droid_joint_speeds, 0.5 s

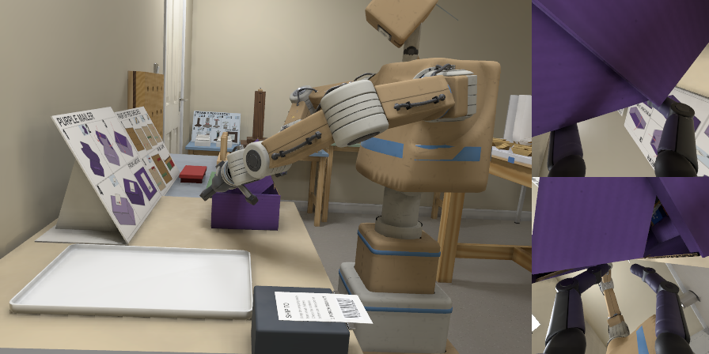R joints 83 51 -121 125 17 -2 -83, 367 -43 142, 30 93 -21, -57 0 -82, 31, tips 0 -25 146, 0 23 147. L joints 85 41 -114 89 5 20 29, 507 73 106, 29 -89 -34, 63 45 -63, 61, tips 0 38 146, 0 -39 147. Torso joints 441. Base. Camera 446 1195 346, -5 -98 -19, -100 4 6

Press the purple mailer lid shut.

[0.00, -0.01, -0.01, -0.07, -0.07, 0.12, 0.15, 0.73, 0.000, 0.000, 0.000, 0.000, 0.000, 0.000, -0.01, 0.01, -0.02, 0.03, 0.05, -0.04, -0.16, 0.54, 0.000, 0.000, 0.000, 0.000, 0.004, -0.001, 0.000, 0.000, 0.000, 0.000]
